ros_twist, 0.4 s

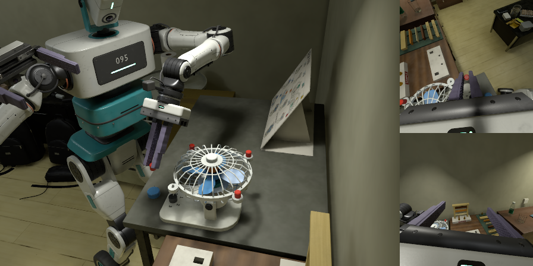R 415 -350 501, 96 22 -15, 20 -97 -14, 128. L 476 -176 219, 11 -58 -81, -98 -19 0, 16. Base. Camera 1085 -592 773, -60 59 -54, 73 68 -6

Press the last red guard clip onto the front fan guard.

right_twist: {linear: {x: 0.000, y: 0.000, z: 0.000}, angular: {x: 0.00, y: 0.00, z: 0.00}}
right_gripper: {position: 0.128}
left_twist: {linear: {x: 0.000, y: -0.006, z: -0.022}, angular: {x: 0.00, y: 0.00, z: -0.03}}
left_gripper: {position: 0.000}
cmd_vel: {linear: {x: 0.000, y: 0.000}, angular: {z: 0.000}}
